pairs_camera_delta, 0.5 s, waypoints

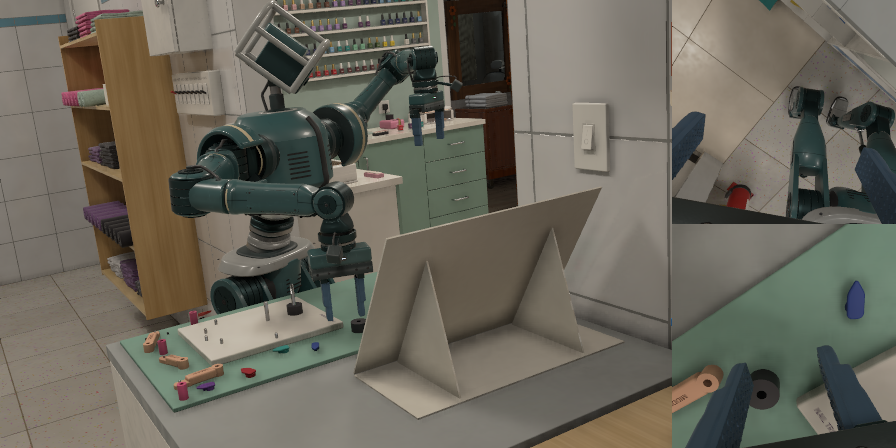R 17 160 1372, 10 97 22, -98 14 -13, 48. L 251 -231 1996, 11 97 22, -58 24 -78, 110. Base. Camera 529, -11 -97 -22

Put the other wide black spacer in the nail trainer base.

R: position x=+23 y=-9 z=+39 rotation rx=+0.0 ry=-0.1 rz=+0.0 | L: position x=+0 y=+0 z=+0 | base forward=+0 left=+0 turn_left=+0.0
